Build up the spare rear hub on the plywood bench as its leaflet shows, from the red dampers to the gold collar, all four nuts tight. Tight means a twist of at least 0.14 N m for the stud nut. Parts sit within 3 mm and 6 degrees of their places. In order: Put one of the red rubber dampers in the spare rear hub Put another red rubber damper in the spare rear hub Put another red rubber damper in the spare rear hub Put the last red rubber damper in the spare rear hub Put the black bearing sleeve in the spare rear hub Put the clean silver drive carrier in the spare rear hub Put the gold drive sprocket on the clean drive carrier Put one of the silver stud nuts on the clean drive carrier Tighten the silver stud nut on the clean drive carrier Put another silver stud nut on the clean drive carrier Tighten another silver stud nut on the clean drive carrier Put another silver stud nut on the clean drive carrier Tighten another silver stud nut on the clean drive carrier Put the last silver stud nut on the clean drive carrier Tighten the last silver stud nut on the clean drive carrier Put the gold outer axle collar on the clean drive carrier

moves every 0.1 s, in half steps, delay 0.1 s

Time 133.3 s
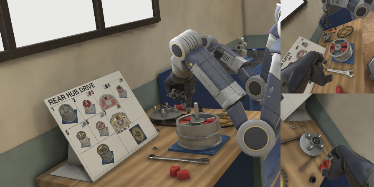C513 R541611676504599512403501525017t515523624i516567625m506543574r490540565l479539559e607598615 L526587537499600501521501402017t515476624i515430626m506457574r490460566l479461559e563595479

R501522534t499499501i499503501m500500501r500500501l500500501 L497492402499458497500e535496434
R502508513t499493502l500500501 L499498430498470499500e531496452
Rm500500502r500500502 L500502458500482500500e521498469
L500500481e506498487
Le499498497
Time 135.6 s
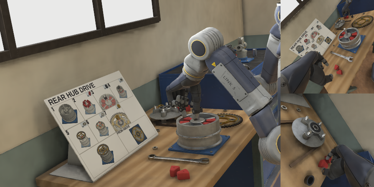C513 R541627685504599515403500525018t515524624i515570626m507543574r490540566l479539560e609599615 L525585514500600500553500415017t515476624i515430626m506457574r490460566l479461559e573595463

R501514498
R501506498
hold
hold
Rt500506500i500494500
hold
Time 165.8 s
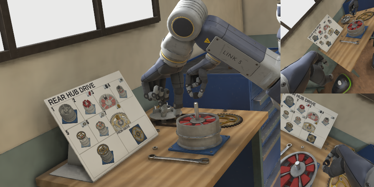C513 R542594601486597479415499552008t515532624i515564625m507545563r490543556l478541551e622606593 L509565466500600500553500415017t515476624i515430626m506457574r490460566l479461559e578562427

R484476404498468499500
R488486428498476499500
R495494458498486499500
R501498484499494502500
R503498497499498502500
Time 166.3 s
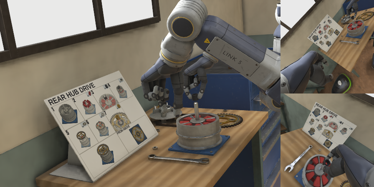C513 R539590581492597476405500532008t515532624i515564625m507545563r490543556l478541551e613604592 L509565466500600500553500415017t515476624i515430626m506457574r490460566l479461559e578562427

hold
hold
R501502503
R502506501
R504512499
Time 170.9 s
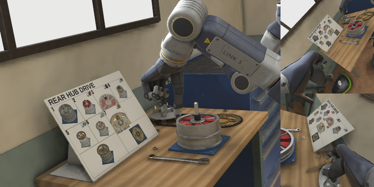C513 R521596640503600492405500470018t515524624i515570625m506543574r490540566l479539559e592590617 L509565466500600500553500415017t515476624i515430626m506457574r490460566l479461559e578562427

R475526591509472505500
R484522564507480504500
R492516537506488502500
R497506514
hold
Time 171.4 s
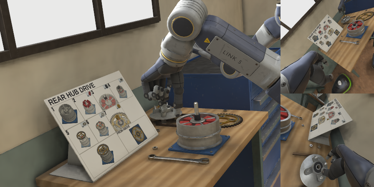C513 R515603661501600499414500449018t515524624i515570625m506543574r490540566l479539559e587578630 L510565467500600500553500415017t515476624i515430626m506457574r490460566l479461559e578562427

hold
hold
hold
R501500498
hold
hold
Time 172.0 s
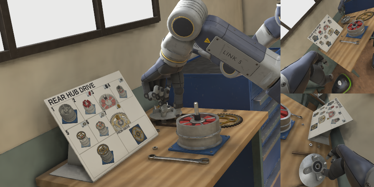C513 R514603661500600500414500449018t515524624i515570625m506543574r490540566l479539559e587578630 L510565466500600500553500415017t515476624i515430626m506457574r490460566l479461559e578562427

hold
Rt500499501i500502501m500500501
Rt500492502i501511502m500501509
Rt500479502i502519502m499514535
Rt500471499i505528499m499543547
Rt500473497i504523498m499557538
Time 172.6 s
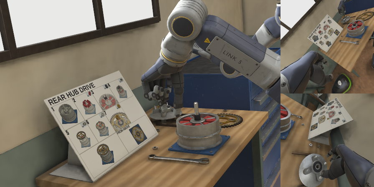C513 R514603661500600500414500449043t515509626i517586627m505548599r490540566l479539559e587578630 L510565466500600500553500415017t515476624i515430626m506457574r490460566l479461559e578562427

Ri506515497m501542515
Rm501523501
Rm501511499
hold
R502508501t500508501i500493500m501488500
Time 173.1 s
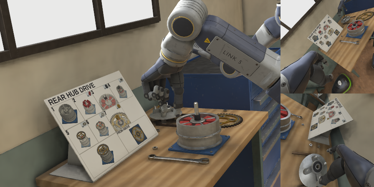C513 R514603661500600500414500449096t515488623i523603625m506605625r490540566l479539559e587578630 L510565466500600500553500415017t515476624i515430626m506457574r490460566l479461559e578562427

R504526501t500511501i500489500m500487500
R504542499t500513501i500490500m500488500
R504554499t500505501i500501500m500500501
R504556499t500509500i500499500m500496500r500500498l500500498
R504550501t500501500i500499500m500499500r500500501l500499500
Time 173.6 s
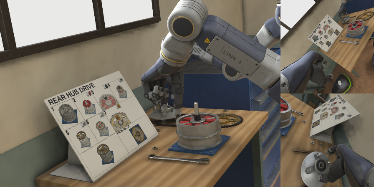C513 R515613661501600500414500449078t515501625i523595626m506593626r490540566l479539559e589581629 L510565466500600500553500415017t515476624i515430626m506457574r490460566l479461559e578562427

R502540501t500505500i500496500m500496500r500500499l500500499
R503528499t500499500i500499500m500499500r500500501l500500501
R503514499t500502500m500498500
Rt500498500i500499500m500501500
hold
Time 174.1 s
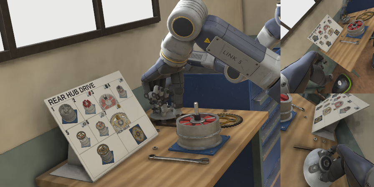C513 R515621661500600500414500449070t515505625i523591626m506589625r490540566l479539559e591583627 L510565466500600500553500415017t515476624i515430626m506457574r490460566l479461559e578562427

hold
hold
hold
R504498501
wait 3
Rt500502500i500497500m500495500
hold
Rt500502500i500497500m500495500
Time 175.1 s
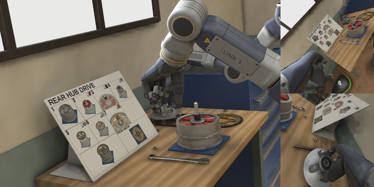C513 R515621661500600500414500449069t515504625i523589626m506588625r490540566l479539559e591583627 L510565466500600500553500415017t515476624i515430626m506457574r490460566l479461559e578562427

Rt500503500i500497500m500495500
Ri500497500m500495500
Ri501496500m500495500
Rt500503500i501496500m500495500
Ri500496500m500500499
Rt500503500i500495500m500501500
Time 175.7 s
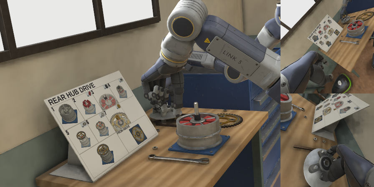C513 R515621661500600500414500449060t515508625i524583626m506581626r490540566l479539559e591583627 L509565466500600500553500415017t515476624i515430626m506457574r490460566l479461559e578562427

Rt500503500i500500499
Rt500503500i500501500
Rt500503500i500501500
Rt500504499
hold
Rt500504500i500497500m500496499
Rt501517498i499490499m500490498r500500498l500500498
Rt502530494i499484498m500484496r500500497
Rt502534491i499483497m500483495r500500497l501500497
Rt503535490i499482497m500481495r500500497
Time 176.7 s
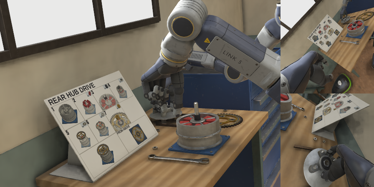C513 R515621661500600500414500449051t515514624i523581625m506581625r490540564l478539558e591583627 L509565466500600500553500415017t515476624i515430626m506457574r490460566l479461559e578562427

Rr500500497l501501498
Rr500500497l501501498
Rr500500497l500500498
Rl500500498
R503494499r500501497l500500498
R503486499
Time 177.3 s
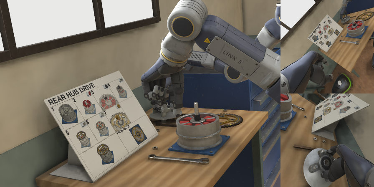C513 R515621661500600500414500449050t516515624i524580625m507580625r490540559l479540553e591583627 L510565466500600500553500415017t515476624i515430626m506457574r490460566l479461559e578562427

R503470497l500501498
R503450491501500503500
R508438475501502503500m499481495r499501499
R515430456500506500500
R519430437500508500500
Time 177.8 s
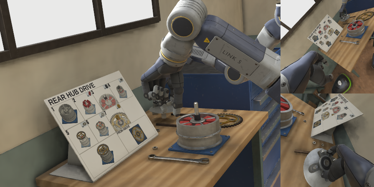C513 R516612658500600500413500450050t516515624i524580625m507580625r490541557l478541551e591584626 L509565467500600500553500415017t515476624i515430626m506457574r490460566l479461559e578562427

R524434424500508500500r500502499l500501500
R526442418500508500500e507524456
R526444416500510500500
R528446412498510499500
R528448412498510499500
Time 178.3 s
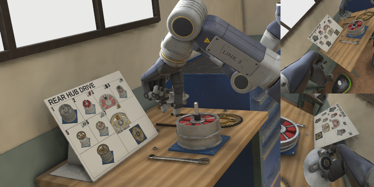C513 R522596636500600501409500458050t516515624i524580625m507580625r490543556l478542551e593591616 L509565466500600500553500415017t515476624i515430626m506457574r490460566l479461559e578562427

R526452412500510500500
R527454410500510500500
R528454410498510499500
R528456410498510499500
R529460408500510500500
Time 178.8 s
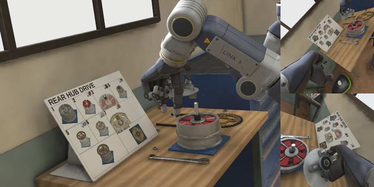C513 R530585611500600500406500467050t516515624i524580625m507580625r490543556l478542551e595594607 L509565466500600500553500415017t515476624i515430626m506457574r490460566l479461559e578562427

R529464408500510500500
R529470408498510499500e494502481
R528478412498510499500e498502506
R525490426500508500500e502500518
R521500446500506500500e505506504
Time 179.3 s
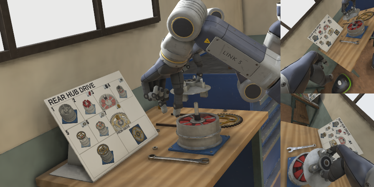C513 R537578586500600500403500476050t516515624i524580625m507580625r490543556l478542551e594595602 L509565466500600500553500415017t515476624i515430626m506457574r490460566l479461559e578562427

R513504468e504506495
R506500487
hold
hold
hold
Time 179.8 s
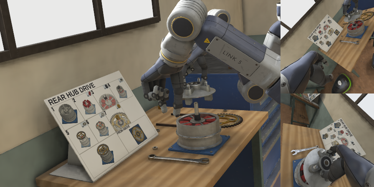C513 R539579580500600500403500478050t516515624i524580625m507580625r490543556l478542551e595596602 L509565466500600500553500415017t515476624i515430626m506457574r490460566l479461559e578562427

hold
R504498501500502500500
R506506502502502501500
R506520500
R504532501
R504536501
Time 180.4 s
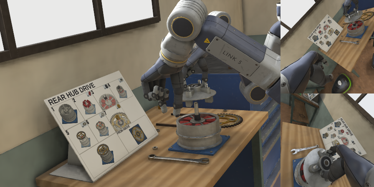C513 R539582580500600501402500479050t516515624i524580625m507580625r490543556l478542551e598597602 L509565466500600500553500415017t515476624i515430626m506457574r490460566l479461559e578562427

R504536501
R504534501
R504530501
R502528501
R502526501
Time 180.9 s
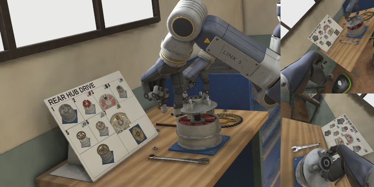C513 R539593580500600501402500478050t516515624i524580625m507580625r490543556l478542551e609602600 L509565466500600500553500415017t515476624i515430626m506457574r490460566l479461559e578562427

R504522499
R504518499
R504516501
R504516501
R502512501
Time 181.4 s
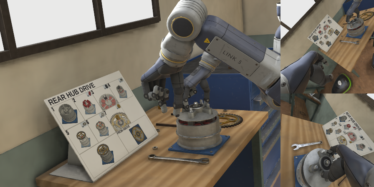C513 R539600580500600501402500479050t515515624i524580625m506580625r490543556l478542551e616604598 L509565466500600500553500415017t515476624i515430626m506457574r490460566l479461559e578562427

R502510501
hold
hold
hold
R504498499t501518497i499491499m500490498
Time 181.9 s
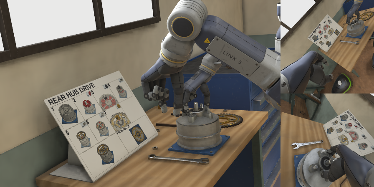C513 R539603580500600501402500479050t516515624i524580625m506580625r490543556l478542551e619605598 L509565466500600500553500415017t515476624i515430626m506457574r490460566l479461559e578562427

Rt501500500i500499500m500499500
Rt500499500i500502500m500501500
Rt500498500i500503500m500503500
Rt500497500i500504500m500503500
Rt500491500i500507500m500507500r500499502l500499501
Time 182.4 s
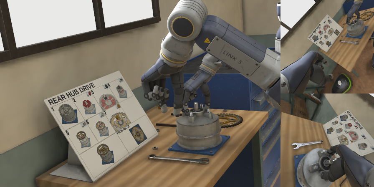C513 R539603580500600501402500479056t516512624i524583625m506583626r490543556l478542551e619605598 L510565466500600500553500415017t515476624i515430626m506457574r490460566l479461559e578562427

Rt500489500i500510500m500510500r500496503l500500503
Rt500493500i500506500m500506500r500499505l500499504
R501500503i500501500m500501500r500499503l501497504
Rr500501505l501498505
Rt500501500
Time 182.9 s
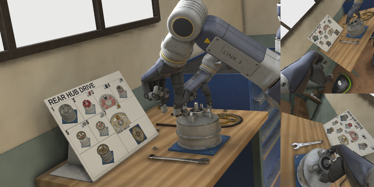C513 R539603580500600501402500479074t515502624i524591625m507591626r490541561l478539556e619605598 L509565466500600500553500415017t515476624i515430626m506457574r490460566l479461559e578562427

Rr500501503
Rr500500502l500500501
hold
R504490501r500499501
R504474501r500499501
R502456501
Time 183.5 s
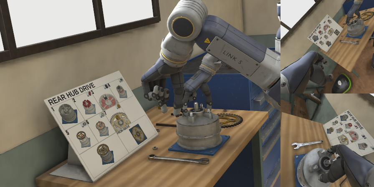C513 R539603580500600501402500479073t515503624i524591625m507590626r490541565l478539559e618605598 L509565466500600500553500415017t515476624i515430626m506457574r490460566l479461559e578562427

R502442501
R501438503
R501442503
R504458501
R504480501
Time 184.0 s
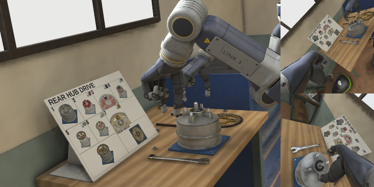C513 R539588580500600501402500479073t515503624i524591625m507590626r490540566l478539559e605601601 L509565466500600500553500415017t515476624i515430626m506457574r490460566l479461559e578562427

hold
hold
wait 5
Lt500501500i500498500
Lt500509502i499489502
Lt500521502i499477501
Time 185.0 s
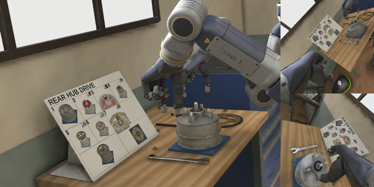C513 R539586580500600501402500479073t515503624i524591625m507590626r490540566l478539559e602599601 L510565466500600500553500415019t515477624i515429626m506457574r490460566l479461559e578562427

Lt500527500i500473499
Lt500527497i501477496
Li501487497
hold
hold
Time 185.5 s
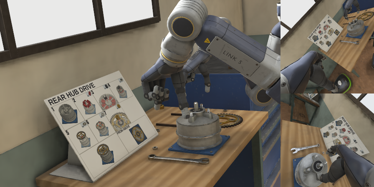C513 R539586580500600501402500479073t515503624i524591625m507590626r490540566l478539559e602599601 L509565466500600500553500415069t515511623i515397625m506457574r490460566l479461559e578562427

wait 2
Rt500499500i499502500m499496499
Rt499494500i496507500m498480491
Rt500489500i494511500m499459472
Rt500487499i494512499m501461456
Rt500491498i495507498m502477464
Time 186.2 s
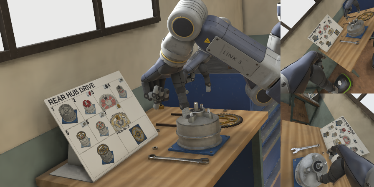C513 R539586580500600501402500479071t515497625i520599626m504566615r490540566l478539559e602599601 L509565466500600500553500415071t515512623i515395624m506457574r490460566l479461559e578562427

hold
Rm500498493
Rm500500495
hold
hold
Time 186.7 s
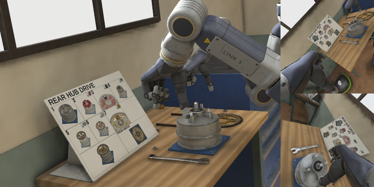C513 R539586580500600501402500479072t515488623i515606624m506543576r490540566l478539559e602599601 L509565466500600500553500415071t515512623i515395624m506457574r490460566l479461559e578562427

R508504520500488500500t500511502i500495502 L512502525500502500500t500490501i500505501
R516510541500474500500t501516501i500488502 L525506551t501484501i500512501
R524520567500458500500t500516497 L538514581500504500500t500485498i500513501
R531530589500444500500t500512491i500488496 L547522603t500489493i500513493e499530516
R534540600498436499500t501512483i500490491 L552528615500504500500t501488486i500513486e494530519
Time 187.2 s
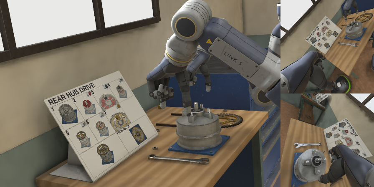C513 R542589588500600502408500461051t515503624i515595626m506544575r490540566l478539559e606601604 L514567476500600500552500414051t515498624i515407625m506457574r490460566l479461559e578565429

R534542600498434499500t501510486i500488483 L553532617500506500500t501490485i501512483e486528523
R531540589500440500500t501512491i501489486e521490558 L549530605500506500500t501489489i501510489e483526524
R526536579499448502500t500509497i501490492e531482582 L543526591502504501500t500495496i500502499e479520525
R528536579500450500500t500505499i500496498e536474593 L543526591502504501500t500496499i501503499m500500499r500500499e475518525
R531540589500442500500i501495500e537462601 L547530603500506500500t500496499i501505499m500499500r500501500e461516533
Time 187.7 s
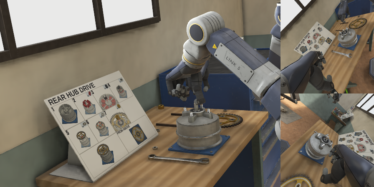C513 R549599613499600500444500417024t517521607i516576608m506544575r490540566l478539559e613599617 L526576505500600500548500412026t517481607i516425608m506457574r490460566l479461559e574572435

R534548598500436500500e536446605 L552536615500506500500i500501498r500501500e449516544
R535552603500434500500t500501500e531436601 L554538620502504501500i500503500m500500501r500500501e440516553
R534552600500436500500t500499500i500497499m500500499e520430591 L554538620502504501500t500502500i500502500r500499500
R532550591500440500500i500500499e505430573 L553538617500506500500t500504500i500501500
R528546579500446500500t500499500e495436553 L554540615500506500500t500500501i500501499
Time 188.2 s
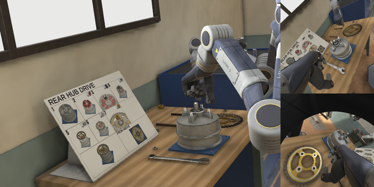C513 R558613640500600499499499400019t516523606i517570608m506544574r490540566l478539559e622585644 L540586537500600500544500410020t516478606i517429608m506456575r490460566l479461559e559576448

R522536558502460501500t501501500i500501500e489450539 L554540615502506501500t500495500i500504499m500500498r500500499l500500499
R515524537502474501500m500500501e492466525 L554542615t500497500i500501500m500500499r500501500l500500501
R507510517t500501500e494482513 L554542615502504501500t500501500i500499501
R501502503502496501500 L552544615502506501500t501500500m500500501l500500501
L550546614501506503500
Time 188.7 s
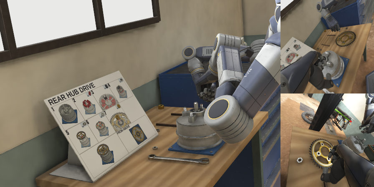C513 R563622654500600499531499405019t517523606i517571607m506544574r490540566l478539559e621573653 L554597569501600500539500408019t516477606i517430607m506456574r490460566l479461560e544579477

L550548614502504501500t500499500r500499500
L550550614502504501500e508500606
L547552611502504501500e514494602
L543554603502504501500e522494592
L539554591502504501500e526496579
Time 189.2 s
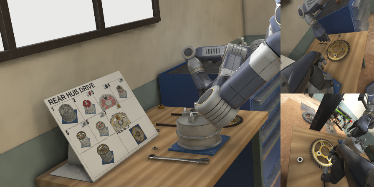C513 R563622654500600500532500405019t517523606i517571607m506544575r490540566l478539559e621573653 L569611601500600500534499406019t517477607i517429608m506456574r490460566l479461560e545579507

L528546567
L516534541
L505518516502500501500
L497504503
hold
